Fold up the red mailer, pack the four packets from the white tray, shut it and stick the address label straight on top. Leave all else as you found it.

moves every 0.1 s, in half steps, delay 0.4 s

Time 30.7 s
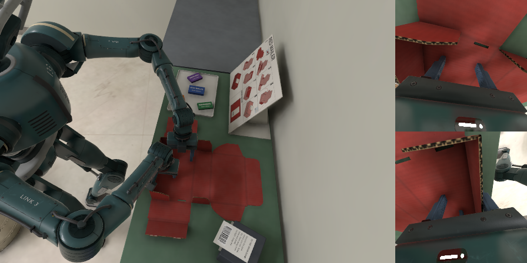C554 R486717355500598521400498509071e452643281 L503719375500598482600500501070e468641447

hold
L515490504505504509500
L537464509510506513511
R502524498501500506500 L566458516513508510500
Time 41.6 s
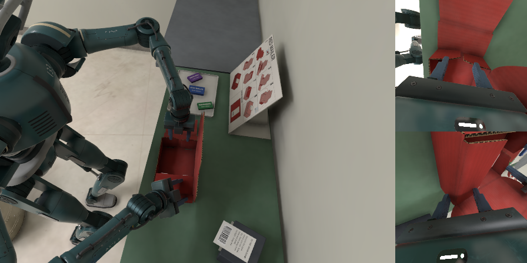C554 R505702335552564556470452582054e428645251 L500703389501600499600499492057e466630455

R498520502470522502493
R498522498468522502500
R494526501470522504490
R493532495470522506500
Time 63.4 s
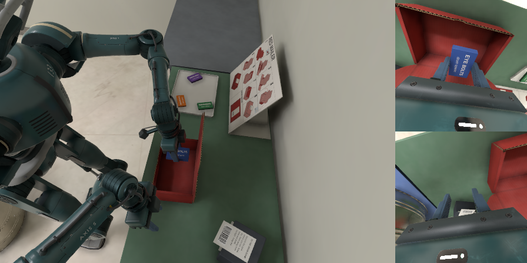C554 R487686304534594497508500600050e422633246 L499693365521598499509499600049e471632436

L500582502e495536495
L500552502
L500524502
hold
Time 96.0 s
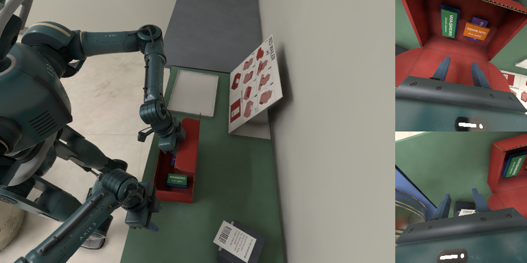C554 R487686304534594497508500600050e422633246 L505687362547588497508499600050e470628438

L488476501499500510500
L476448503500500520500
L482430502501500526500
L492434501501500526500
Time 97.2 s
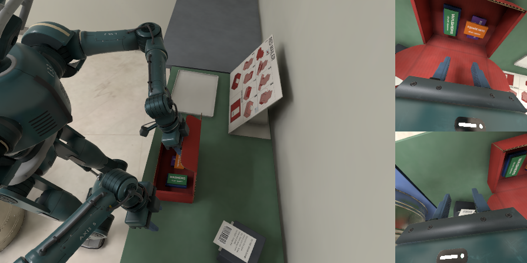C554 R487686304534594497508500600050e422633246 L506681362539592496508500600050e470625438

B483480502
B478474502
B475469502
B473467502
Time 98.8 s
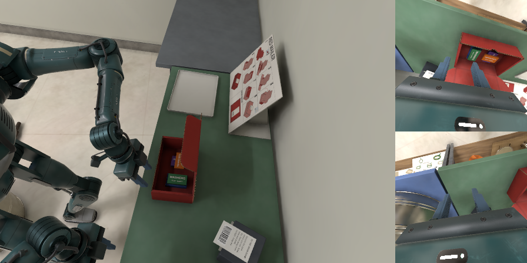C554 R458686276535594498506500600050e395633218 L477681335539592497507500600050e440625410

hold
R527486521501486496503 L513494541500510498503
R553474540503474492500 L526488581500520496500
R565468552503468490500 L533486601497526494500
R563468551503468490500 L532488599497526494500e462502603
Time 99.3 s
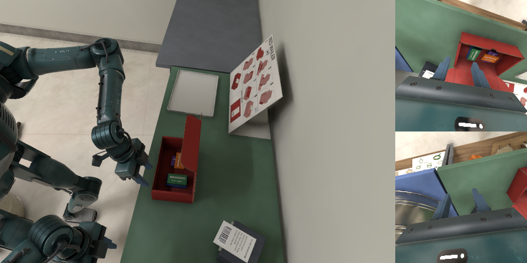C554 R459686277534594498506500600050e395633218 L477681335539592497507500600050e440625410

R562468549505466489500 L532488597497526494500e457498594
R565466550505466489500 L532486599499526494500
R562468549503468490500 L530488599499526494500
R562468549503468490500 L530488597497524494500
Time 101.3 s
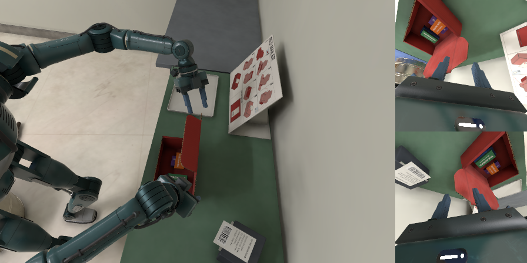C554 R509670318538581544423501564053e426635254 L516670399530581450586499551053e427633444

L500500502
L500500504
hold
hold
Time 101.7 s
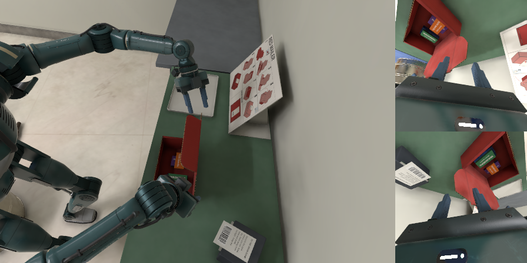C554 R509670318538581544423501564053e426635254 L516670400530581450586499551053e426633444

hold
R514522512 L508522485
R525542525500500500491 L516544470500500502490
R528548529 L520550467
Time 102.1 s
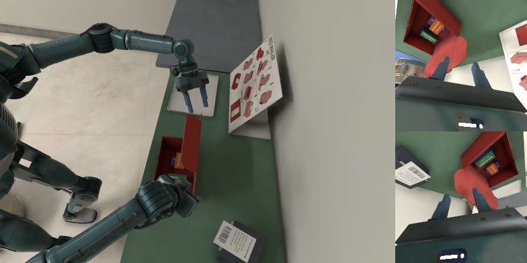C554 R509670318538581544423501564053e426635254 L516670400531581450586499551053e426633444

R521540524500502500480 L517540472500500500484
R514530516 L511530478
R510524513500500500481 L506524483500500500482
R499516510 L497514492
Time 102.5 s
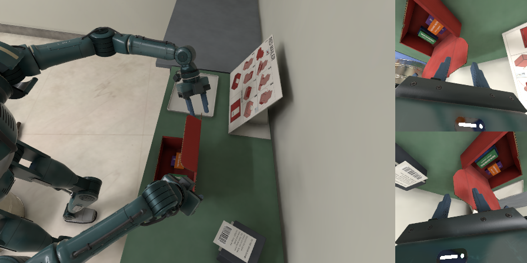C554 R513676322537582544423501563047e428637258 L518676396530582450586499551043e428635442

R485508510500502500490 L485508494500500500490
R481506510500510500492 L479506493500492500491
R481504512500518502493 L477506491500482502493e482488532
R485504512500528502500 L483504494500472502500
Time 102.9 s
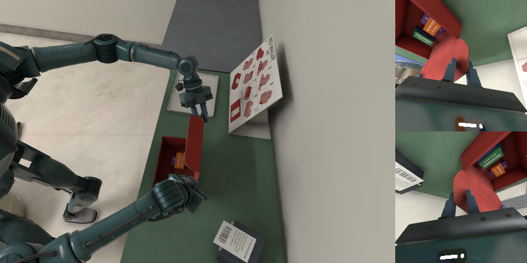C554 R515681325538582544423501564019e429640265 L520681392530582450586499551019e431638437

R493502509500534500495e499478492 L489502493500466502495
R495500509500538500500e504480503 L493500491500462502500
R497500506498538500500e503484508 L493500493500462500500
R497500506498538500500 L493500493500462500500
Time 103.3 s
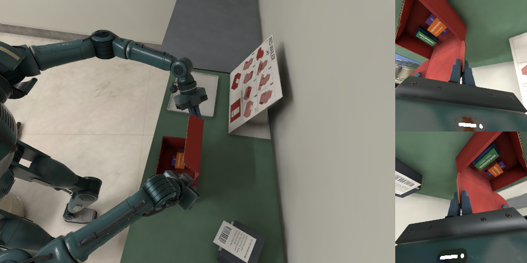C554 R511682327541582541429500570005e428640262 L516682391533582453582500558005e428638442

R497500506498538500500 L493500493500464502500
R499500506498538500500 L495500493500464502500
R499500506498538500500 L495500493500464500500
R499498506498536500500 L497500492500464500500
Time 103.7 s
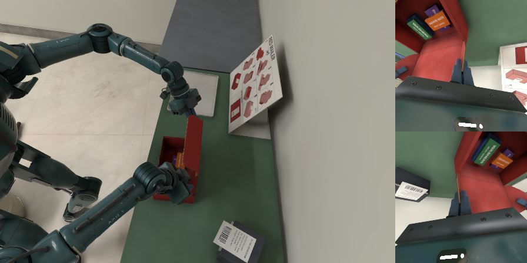C554 R510682329550582529451499587002e429637261 L515682390545582464563500578002e425634446

R499498506498536500500 L499500492500464502500
R499498506498538500500 L499500492500462502500e515486478
R499498508498538498500 L497500492500462500500e517486476
R499498508498536498500 L497502492500464500500e513490478
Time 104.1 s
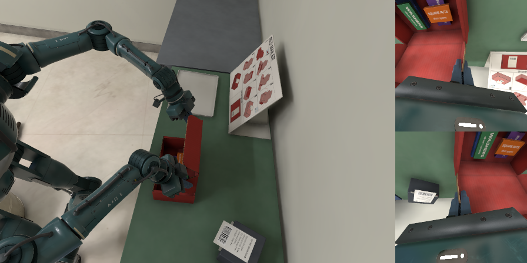C554 R510682331556582514477499597002e430635266 L514682388553582478539499592002e425632446

R497500506498534496500 L495502495500466498500
R490504503496522484500e502494514 L488506498499478488500
R482508500495510472500 L480510500499490474500
R478510501492506465500 L474514501498496468500
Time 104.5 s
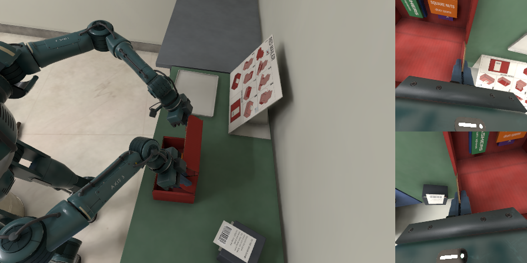C554 R509682332557582500500499600002e431633273 L514682387557582491516500599002e427629443

R478512501492506465500 L474514501498498466500
R480514500491504463500 L474516501498498466500
R480516498492504465500 L474518501498500466500
R480518498494504465500 L476520501498500466500e486532514
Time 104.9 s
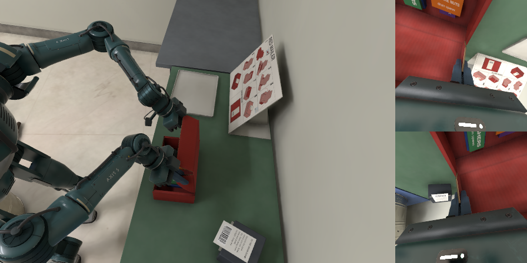C554 R506683333567573492515497599002e431633275 L511683386569573499500501600002e427631443

R482520498493504463500 L478520501498502466500
R484520500491502463500 L478522503498502466500
R484522500491500463500 L478524503498504466500
R486522498489500463500e498534520 L480524502498504466500
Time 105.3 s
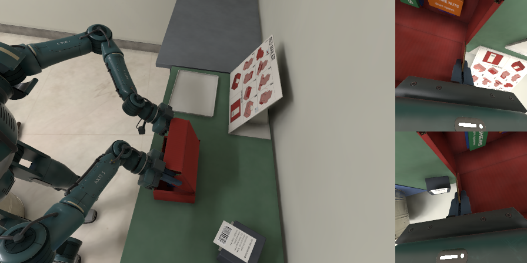C554 R502686334583556491514496599002e431636271 L507685387584555498500503600002e422638449

R488520498490500467500e499528522 L482522502498506470500
R492512499493500479500 L488516499500504482500
hold
L496502499
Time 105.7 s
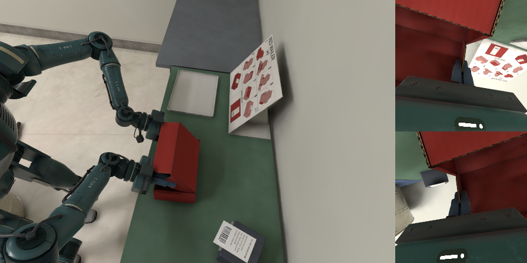C554 R498690334595528491511495599002e431642273 L502690387596527496503503600002e419646452

hold
L498504498500502502516
L498502500
L494502503502504504500
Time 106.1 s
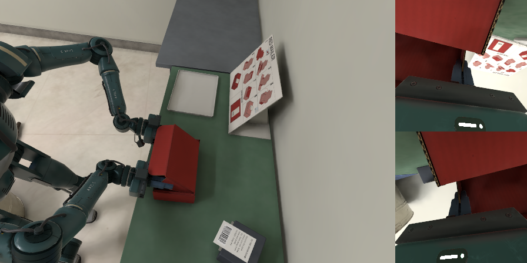C554 R496693334598516491509497599002e430646275 L501692387599515495505502600002e417652451

L467498508504508516500
L437496512505514528500
L438490518508518529500
L457488524507522527497
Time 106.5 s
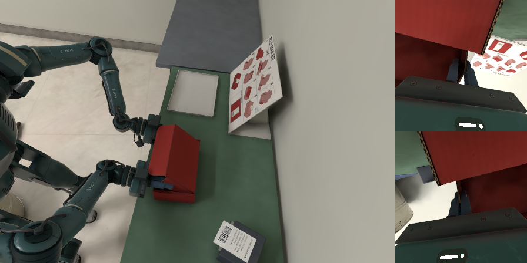C554 R496693334598516491510497599002e430646275 L500692387599516494506502600018e417652452

L484484532507528525500
L505480538507532521494
L518478534506534519500e467448524
Re500502502 L523480523506532519497e489442507
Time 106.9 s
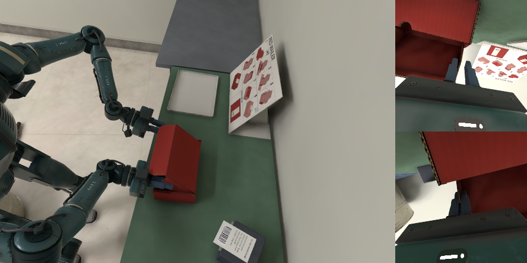C554 R496693334598516490510497599002e430646275 L489691390593533485516499599018e410646460

L531478508508530515500
L534482496508530513500
L530484496505522509500
L516486502e516470484
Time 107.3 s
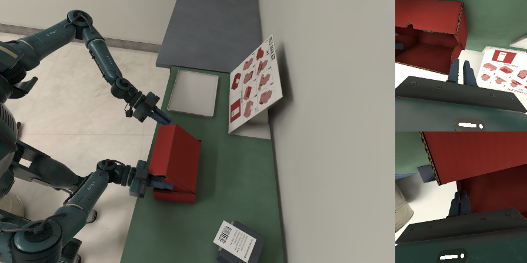C554 R496693334598516490510497599002e430646275 L490687397581549467539499592007e399635467

Le495516507
L498502502e491532511
Le493534509
L500500500502500500500e489534511
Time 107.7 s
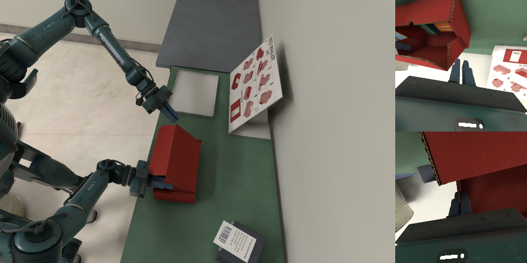C554 R497693334598517490510498599002e430646275 L496684397570556456554499584007e405620463

Le491536509
L500500500e493532507
Le493532507
Le493530507
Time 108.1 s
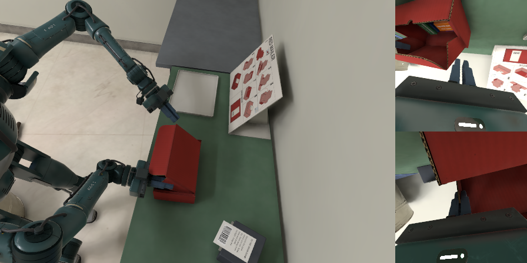C554 R496693334598517490510498599002e430646275 L497683397569557455554499584007e403625465

Re498504500 Le493530505
Le492532503
Le492528503
Le494532501
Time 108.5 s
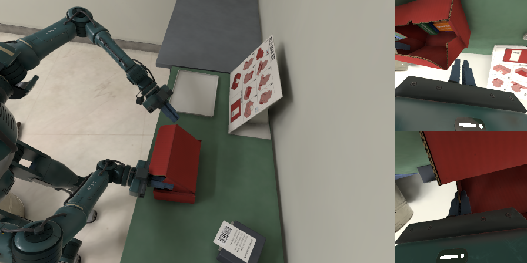C554 R496693334598517490510498599002e430646275 L497683397569557456555499584007e402632466

L512494499502506502503e505522495
Re501496506 L532488494507518507503e530510482
L544480484510528513490
L543478474512534515500
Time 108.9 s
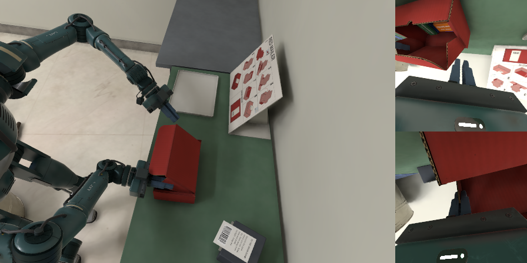C554 R497693334598516490510498599002e430647275 L497683397569557456555499584007e400638467

L532480462512534513500
L515488444511534511500
L501496427513534508500
L489502411515536508500
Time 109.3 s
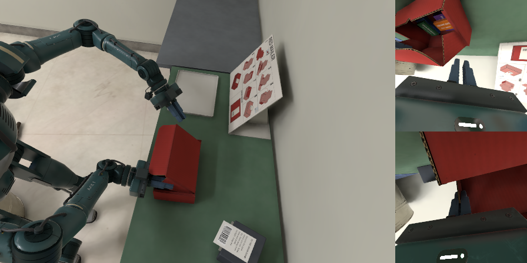C554 R496693334598517490510498599002e430646275 L503681395558564449566499575005e406641463

L482504403515534508500
L480504400513534508500e552488433
L482510418511528507500
L490522451506518503500
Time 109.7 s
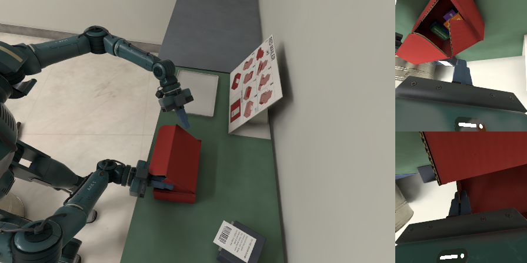C554 R496693334598517490510498599002e430646275 L506678382538573443583499555000e418641453

R502498500500500498517 L496528480
R504498501498498498500 L500518496
R492498503499494504500 L498514498502500500500
R462500503498490516500
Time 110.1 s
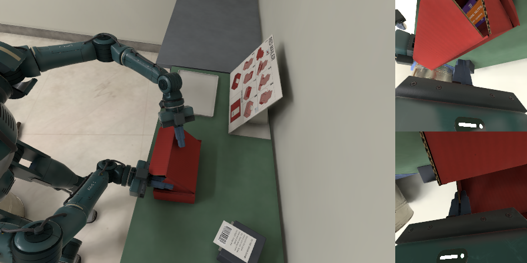C554 R496693334598517490510498599002e430646275 L502680363521579443594500535000e429639440

R438498504499488526500e497472462
R428498505500486530500e497464462
R433498510499484528496e496468468
R437500514497480525500e494474470
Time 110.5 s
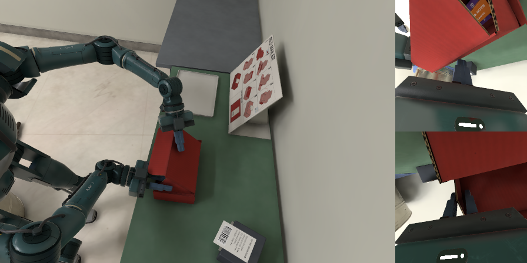C554 R495692334598518493507499600019e430646274 L502682362521580443594500534000e430640438

R439500516497476523495e493476473
R440500518499476522500e493476475
R455498524498476520497e496474480 L500506500
R481494541494474519500e500470496 L500514500e500506500
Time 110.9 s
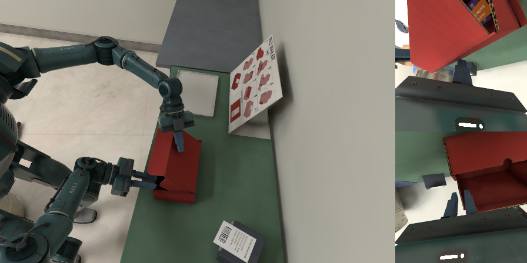C554 R480691336593538504496500600015e430639267 L502683362521580443594500534000e430641438

R500490552492472519500e503466510 L502520500e502506498
R507488558494472517500e504464516 L502522502e498510500
R507490556494472517493e502462520 L500524502
R507490556492470517500 L502524502
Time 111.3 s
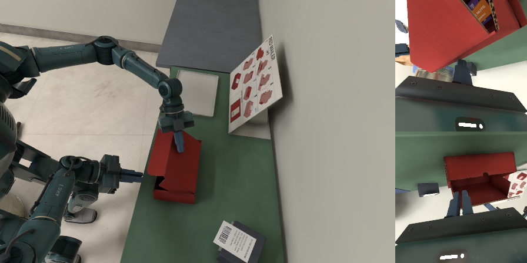C554 R469691340584551519478500597007e429634261 L502683362521580443594500534000e430641438

R507488556492472517500 L502520502
R507486554494472517500
R503490544496476515500
R503494522
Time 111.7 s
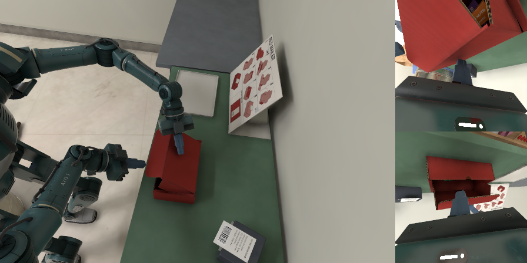C554 R470689352572562532458502591000e429627265 L502687362521580443594500534000e430643438

hold
R500500500
hold
R512506501e503498506 L502506500500502500500
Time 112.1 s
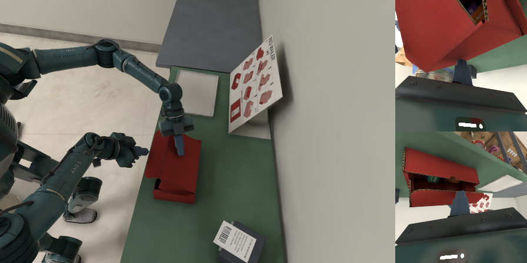C554 R471686361559570541443500582000e430621270 L502688362520580443594500534000e430644437

R534514500500504500500e504500514 L504508500500504500500
R544524499e506516517 L506508499500504500500
R536532498500504502500 L504508500
R530532496
R528528495
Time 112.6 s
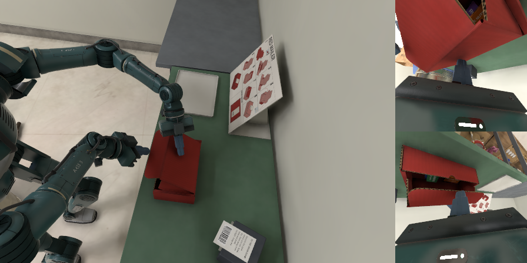C554 R473687362558570541442500582000e430620271 L502689362520580443595500533000e430643437

R532524494
R537518493
R534512496
R522506497
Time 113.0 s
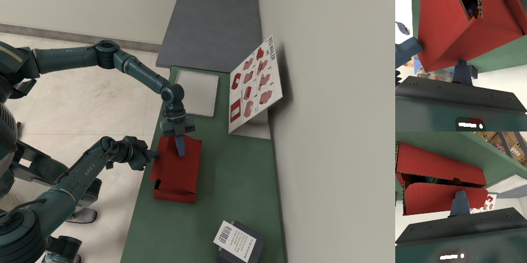C554 R480693362558571540444499583000e431624273 L503689362519580443595500531000e431644436

hold
hold
R504500498
R508500497
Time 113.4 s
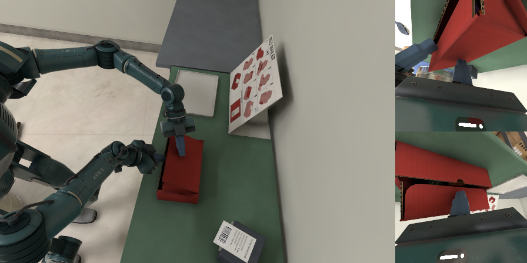C554 R486696361558571540444499583000e431627275 L503689362520580443595499532000e431644436

R520500498e501496510
R524500497 L498504500
R516504498500500498500 L498512500
R506508497 L498516500
R502510498500498498500 L500522500
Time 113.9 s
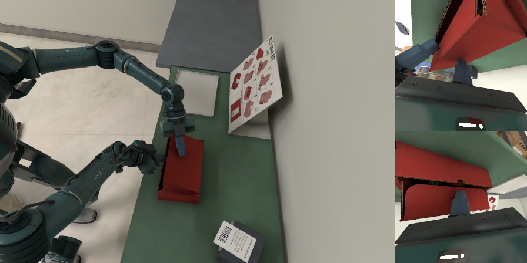C554 R487696361558571540444499583000e431627275 L503689362520580443595499532000e431644436

R500508500 L500524502502498502500
R500506502 L498526502
R500504502 L496524502
L498520502
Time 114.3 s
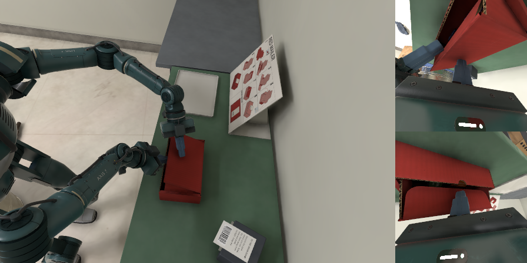C554 R489698361558571540443500582000e431628276 L503691362520579442595499532000e431645436

hold
hold
hold
R484488500500496498500 L502516502502498502500
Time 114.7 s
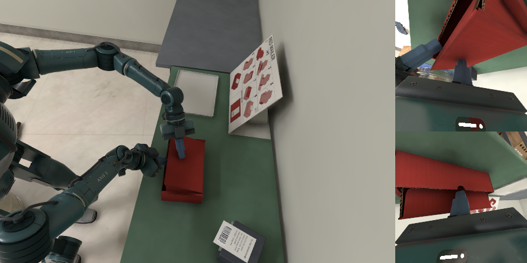C554 R488700361558571540443500582000e431630276 L503693362520579443595499532000e431646436

R462480499500492498500 L506518501502496502500
R454470500 L510516501502494502500
R456470501e496476486 L512512501500494500500
R474482503 L506520499
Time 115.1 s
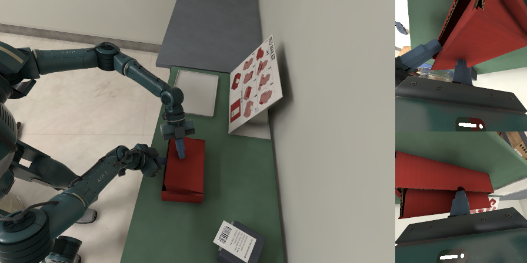C554 R488700361558571540443500582000e432630276 L503693362520579443595500532000e431646436

R492494501 L500528500
L494532499
L492528497
L492518497
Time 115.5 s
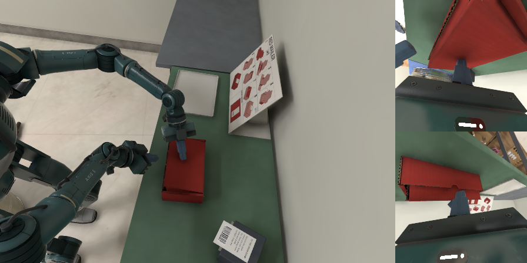C554 R479695361557571542440500580000e431626271 L504695362521580444594501535000e431646435

hold
hold
hold
R514490482487500494500 L503480512
